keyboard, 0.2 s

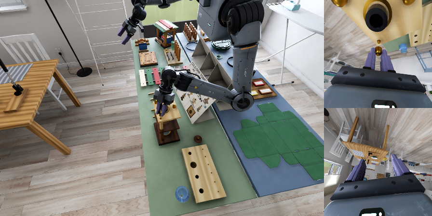R -302 507 1043, -70 71 -10, 41 29 -86, 74. L -29 639 480, -22 90 -37, 86 0 -51, 19. Base. Camera 974, -3 78 62, 100 3 0

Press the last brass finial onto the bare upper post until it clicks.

L> f5 x19
